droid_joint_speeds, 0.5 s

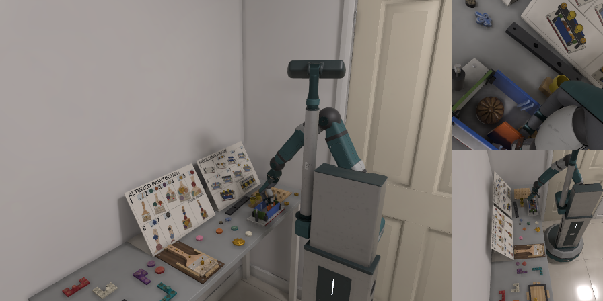R joints -87 21 122 22 0, 71 428 57, -2 -38 -93, 5 93 -38, 0, tips 15 39 124, 16 53 125, 7 44 68. Torso joints 614. Base. Camera -1192 -305 870, 74 59 -33, 62 -79 -3

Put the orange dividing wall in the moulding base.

[0.00, -0.13, -0.12, 0.25, 0.00, 1.00, 0.000, 0.000, 0.000, 0.000, 0.000, 0.000, 0.000, 0.000, -0.007, 0.000, 0.000, 0.000, 0.000]
